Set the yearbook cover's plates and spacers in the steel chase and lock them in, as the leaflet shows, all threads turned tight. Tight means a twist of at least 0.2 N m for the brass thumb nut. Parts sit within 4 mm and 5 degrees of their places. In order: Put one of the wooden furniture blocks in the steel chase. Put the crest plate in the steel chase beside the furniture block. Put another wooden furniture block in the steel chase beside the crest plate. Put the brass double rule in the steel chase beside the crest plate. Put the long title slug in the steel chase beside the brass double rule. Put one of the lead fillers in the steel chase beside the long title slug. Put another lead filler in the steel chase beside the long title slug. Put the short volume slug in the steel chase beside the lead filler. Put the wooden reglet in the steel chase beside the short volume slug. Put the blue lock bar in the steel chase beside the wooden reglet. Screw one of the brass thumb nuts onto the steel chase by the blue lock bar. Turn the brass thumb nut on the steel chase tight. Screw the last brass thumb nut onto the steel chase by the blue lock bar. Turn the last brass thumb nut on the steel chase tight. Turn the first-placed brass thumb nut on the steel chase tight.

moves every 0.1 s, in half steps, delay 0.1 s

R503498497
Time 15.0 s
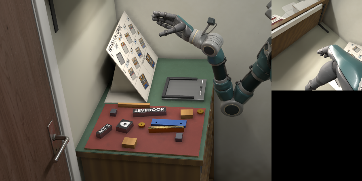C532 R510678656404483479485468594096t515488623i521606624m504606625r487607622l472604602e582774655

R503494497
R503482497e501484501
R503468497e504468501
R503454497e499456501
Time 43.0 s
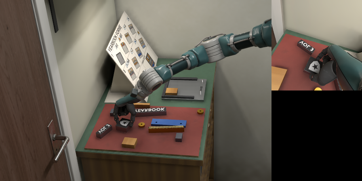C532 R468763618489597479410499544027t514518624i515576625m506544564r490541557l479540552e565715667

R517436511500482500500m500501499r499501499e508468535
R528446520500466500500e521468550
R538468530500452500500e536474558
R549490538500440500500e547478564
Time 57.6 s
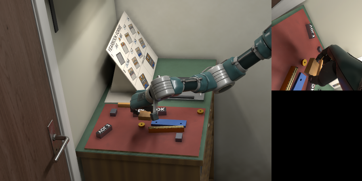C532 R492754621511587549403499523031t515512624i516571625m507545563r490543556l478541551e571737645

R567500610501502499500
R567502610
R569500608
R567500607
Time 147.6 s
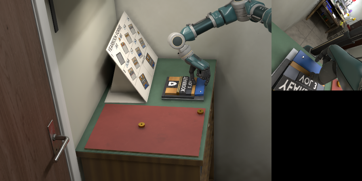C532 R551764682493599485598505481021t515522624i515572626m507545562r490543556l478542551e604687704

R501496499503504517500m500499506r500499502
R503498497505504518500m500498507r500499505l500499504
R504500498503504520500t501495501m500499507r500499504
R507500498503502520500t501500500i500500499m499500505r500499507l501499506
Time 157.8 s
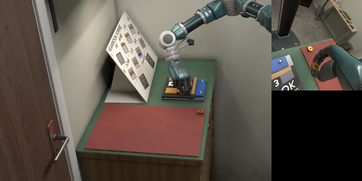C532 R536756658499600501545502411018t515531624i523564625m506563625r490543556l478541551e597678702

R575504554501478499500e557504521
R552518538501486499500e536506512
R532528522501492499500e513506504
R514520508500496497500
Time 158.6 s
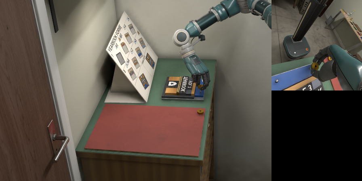C532 R550760669500600501558501419018t515531625i523564625m506563625r490543556l478541551e605679705

R501506501
R500512500
R501516499
R503512497
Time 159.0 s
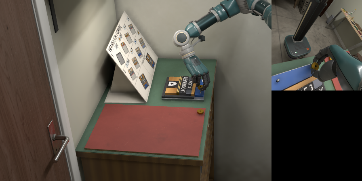C532 R550762670500600502558502419018t515531625i523564625m506563625r490543556l478541551e604680705

R501506499
R501504499
R503504497
hold
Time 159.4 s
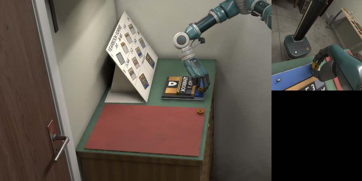C532 R550764670500600502558502419018t515531625i523564625m506563625r490543556l478541551e604680704

hold
hold
R501502499t501516495i499493498m500492497
R501504499499500501500i499492498
R500506497t501517495m500491497
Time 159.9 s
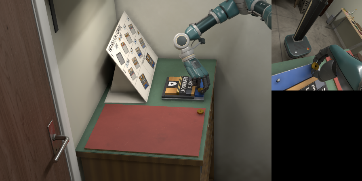C532 R550765670500600502558502419018t515531624i523564625m506563625r490543556l478541551e604680704

R503504497499506501500i499491498
R503500497500524500500
R503498497501544501500
R503498497501572501500
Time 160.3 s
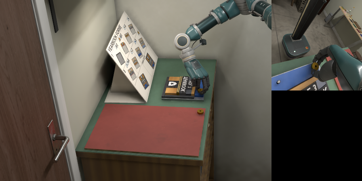C532 R550765670500600502548502412017t514531625i523563625m506563625r490543556l478541551e608681705

R503498497500596500500
R504498498499606501500
R504498498499606501500
R503498497500600500500
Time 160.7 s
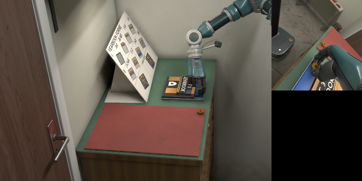C532 R551765669500600502481502402017t513531625i523563625m506563625r490543556l478541551e626680708

R503500497501590501500e571498498
R503500497501580501500
R503498497501566501500t504517494
R503500497500558500500
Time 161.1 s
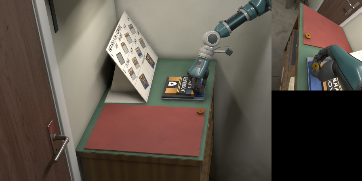C532 R551765669501600502426502433017t513531624i524563625m506563625r490543556l478541551e638680708

R503500497500554500500
R503498497501554501500
R503498497501556501500
R503500497500556500500
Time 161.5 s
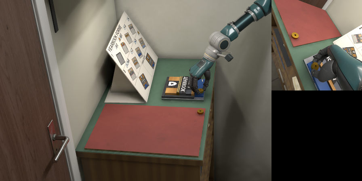C532 R551765669501600501406501467017t514531624i524563625m506563625r490543556l478541551e641679707

R503500497500556500500
R503500497501562499500
R503500497501574499500
R503498497503584500500
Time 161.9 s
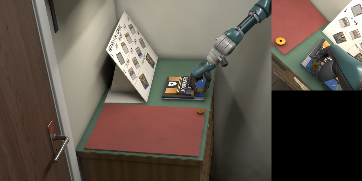C532 R550765669501600500401501511017t514531624i524564625m506563625r490543556l478541551e636680708

R501498499503594500500
R500500497501602499500e385504499
R500498497501608499500
R501498499501610499500
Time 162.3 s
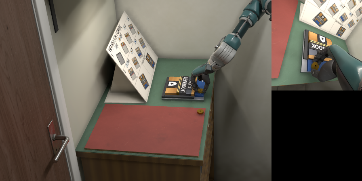C532 R550765669500600499431500573017t515531624i524564625m506563625r490543556l478541551e615682707

R501498499503610497500e389504472
R501498499503608497500
R501498499503592497500
R501498499500570497500
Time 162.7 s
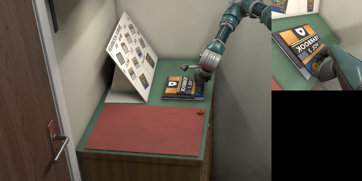C532 R550765669499600500503500600017t515531624i524563625m506563625r490543556l478541551e596684701

R501498499500540497500
hold
hold
R503494500500486500500t503514496i499493497m500493497
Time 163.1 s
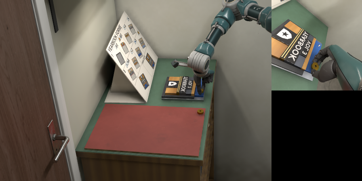C532 R550765669500600500528500596017t515531624i524563625m506563625r490543556l478541551e593684700

R503492500500468500500t501505499i499497499m500497499
R503490500500436500500t499500500i500501500m500501500e537486516
R501490499500406500500t498499499i500501500m500502500e567482528
R503492497500390500500t499499499i500502500m500502500e594488531
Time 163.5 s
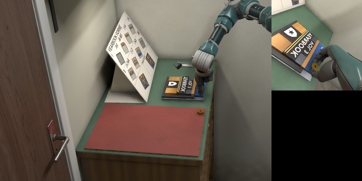C532 R550764669500600500493500600020t515528625i523564625m506564626r490543556l478541551e601682703

R504496498500388500500t499499500i500503501m500502500e617492530
R503498497499388501500t500497500i500504500m500504500
R503500497499388501500m500504500r500498502l500499501
R504500496500392503500r500499504l500499503
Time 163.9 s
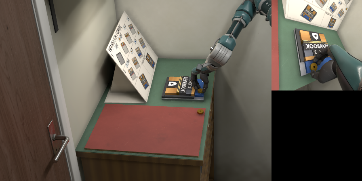C532 R550764669502600500422501563026t515526624i523568625m506567625r490543556l478541551e626681708

R504500498499398501500r500498507
R503498500500414500500l501499505
R499496501500432503500r500500503
R500498500499442501500r500500502l500500503
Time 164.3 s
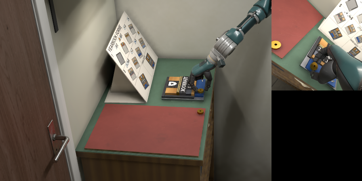C532 R551764669502600502400502499028t515525624i523569625m506569625r490541563l478540556e640680707

R500500500499444501500r500500502l500500502
R500500500500446500500
R501500499500448500500r500500502
R500498497500448500500r500499501l501500501
